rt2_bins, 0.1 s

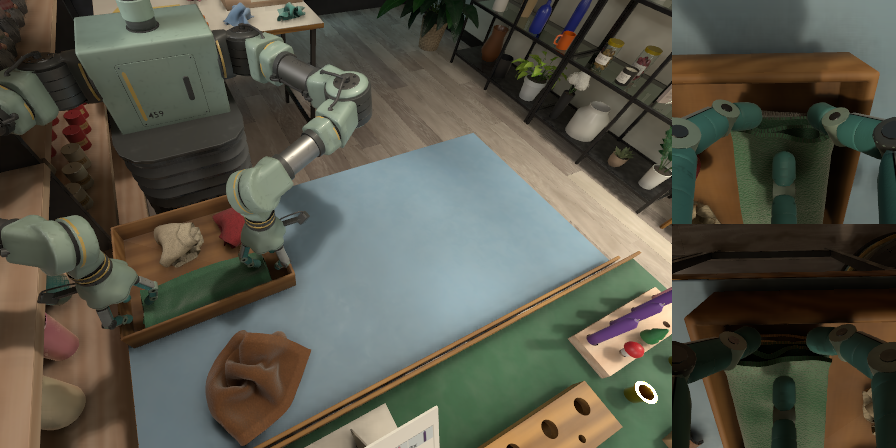R 507 -202 66, 0 0 -100, -85 52 0, 38, tips 0 -27 147, 23 13 146, -24 14 146. L 513 92 67, 0 0 -100, 88 48 0, 38, tips 0 27 146, 23 -13 146, -24 -14 146. Base. Camera 914 33 742, -51 30 -81, 43 90 6

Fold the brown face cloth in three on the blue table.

0 128 128 134 128 128 128 186 128 128 128 128 128 128 128 128 128 128 128 134 128 128 128 186 128 128 128 128 128 128 128 128 128 128 128 128
